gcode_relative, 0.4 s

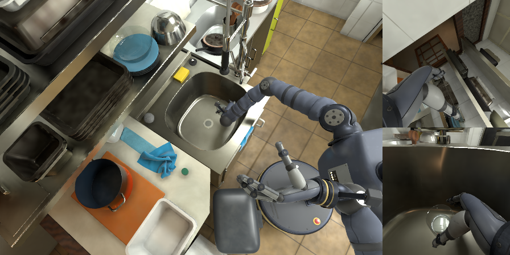R 400 -613 683, 28 -50 -82, -87 -49 0, 96, tips 15 -12 123, 21 104 125, 4 107 126, -12 106 122, -28 101 104. L 468 -72 1499, 48 -86 17, -87 -50 -4, 96, tips 15 12 123, 21 -106 124, 4 -106 125, -13 -107 122, -28 -104 102. Camera 596 14 2018, 3 -37 -93, -98 18 -10

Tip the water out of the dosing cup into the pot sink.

T1 G91 G1 X4.7 Y-8.4 Z-16.6
